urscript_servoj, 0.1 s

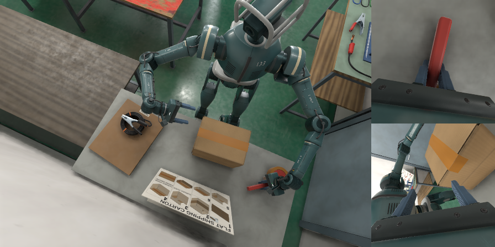R joints 52 62 -42 96 -41 83 -14, 420 -199 255, -18 91 -37, 59 -20 -78, 80. L joints 80 38 -98 51 -71 62 -54, 621 299 22, 16 -29 -94, -87 -49 1, 22. Torso joints 420. Base. Camera 761 -148 1162, -31 -6 -95, -28 96 3
servoj([0.9134, 1.0740, -0.7325, 1.6801, -0.7105, 1.4486, -0.2393]) # right
rq_move(69) # right
servoj([1.3977, 0.6682, -1.7042, 0.8919, -1.2387, 1.0870, -0.9441]) # left
rq_move(204) # left
set_torso([0.420])
set_base([0.000, 0.000, 0.0000])

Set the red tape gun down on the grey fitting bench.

servoj([0.7681, 1.0596, -0.7317, 1.6414, -0.5313, 1.4071, -0.2272]) # right
servoj([1.3945, 0.6602, -1.7084, 0.8838, -1.2440, 1.0880, -0.9404]) # left
rq_move(255) # left
